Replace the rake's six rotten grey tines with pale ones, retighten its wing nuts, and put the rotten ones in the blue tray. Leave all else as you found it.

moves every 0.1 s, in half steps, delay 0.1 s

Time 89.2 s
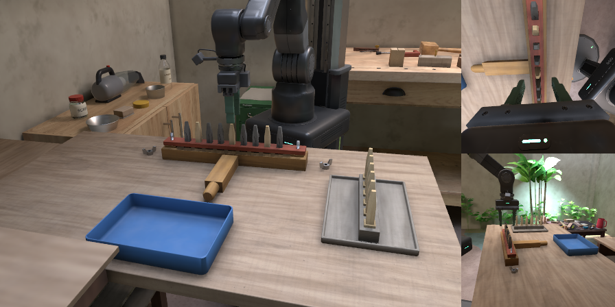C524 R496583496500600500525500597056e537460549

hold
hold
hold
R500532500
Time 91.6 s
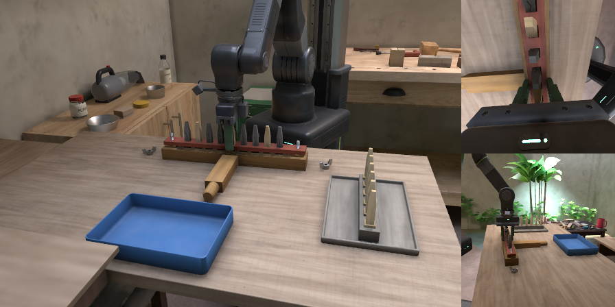C524 R496603496500600500525500597035e530466533

R500462500
R501436502
R499416502
R487406501
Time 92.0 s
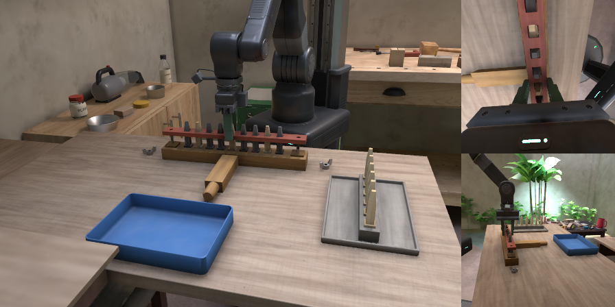C524 R496590496499600500525500597035e535462544

R471414499
R443442495
R415472492
R399492489
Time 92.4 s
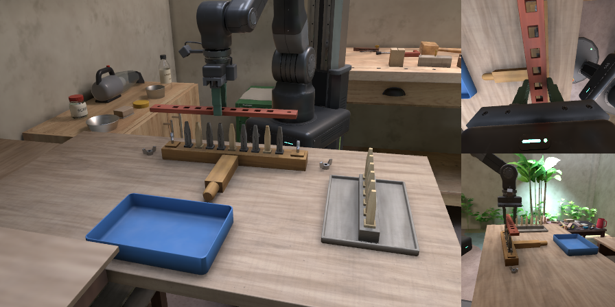C524 R484577495500600500525500597035e533461548

R397498491500502500500
R399500491
R399498491
R401498492
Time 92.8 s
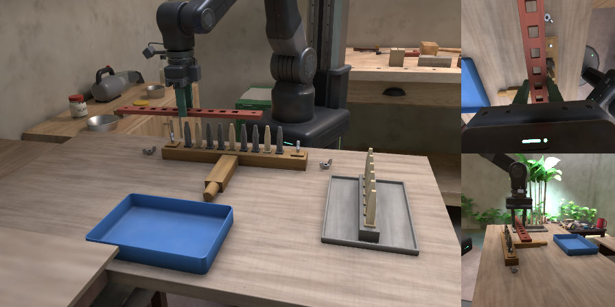C524 R462577493501600500525500597035e521466540

R401498492
R401502490
R405510491
R421536493
